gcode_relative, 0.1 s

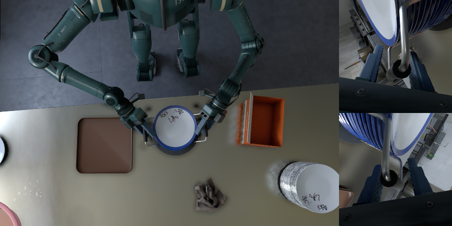R 565 -105 924, 71 53 -45, 0 65 76, 38. L 572 108 921, 71 -55 -45, 1 65 -76, 38. Base. Camera 627 -8 2000, -13 0 -99, 9 100 -2

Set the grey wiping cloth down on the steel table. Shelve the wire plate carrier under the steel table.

T1 G91 G1 X0.0 Y0.0 Z0.0 A0.0 B0.0 C0.2 S37.6
T2 G91 G1 X0.0 Y0.0 Z0.0 A0.1 B0.2 C0.0 S38.3
